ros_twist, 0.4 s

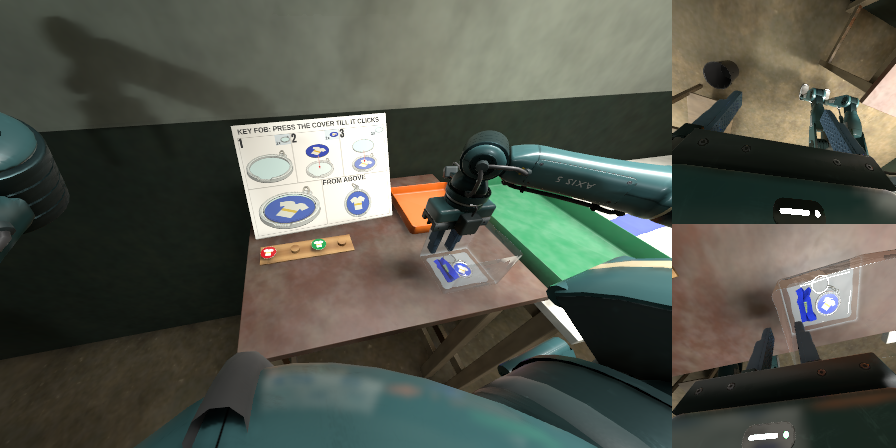R 335 -356 101, 0 0 -100, -18 -98 0, 30. L 353 456 301, 0 0 -100, 0 -100 0, 110. Base. Head -20 43. Camera 107 -28 469, 69 -25 -68, -34 -94 0

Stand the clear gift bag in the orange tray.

right_twist: {linear: {x: 0.000, y: 0.000, z: -0.069}, angular: {x: 0.00, y: 0.00, z: 0.00}}
right_gripper: {position: 0.030}
left_twist: {linear: {x: 0.000, y: 0.000, z: 0.000}, angular: {x: 0.00, y: 0.00, z: 0.00}}
left_gripper: {position: 0.110}
cmd_vel: {linear: {x: 0.000, y: 0.000}, angular: {z: 0.000}}
head: {pan: 0.00, tilt: 0.00}
